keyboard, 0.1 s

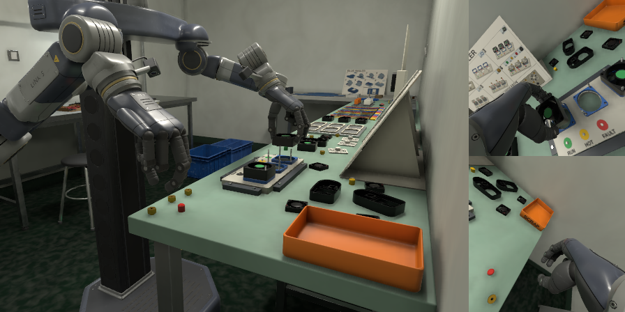R -111 167 484, 0 100 0, 88 0 -47, 23, tips 15 28 124, 24 66 126, 6 66 125, -10 40 66, -22 39 59. L 143 180 886, 0 100 1, -88 -1 47, 55, tips 15 -12 124, 24 -82 125, 6 -82 125, -10 -43 56, -22 -42 51. Base. Camera 267, 0 26 97, 100 0 0

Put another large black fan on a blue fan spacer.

L> x15
